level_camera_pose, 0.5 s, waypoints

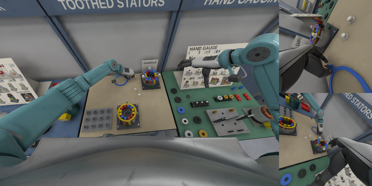R 254 356 300, 0 100 0, -71 0 70, 96, tips 15 -30 112, 21 123 113, 4 124 114. L -81 583 498, -6 94 33, -98 0 -18, 13, tips 15 -27 125, 15 -67 126, 7 -43 74. Base. Camera 611, 0 86 51, 100 0 0
R563589325500600500429500570096t500500500i500500500m500500500 L480646375494594533402500482013t500500500i500500500m500500500 B500500500

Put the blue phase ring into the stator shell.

L479646375494594533402500482012t500497500i500503500
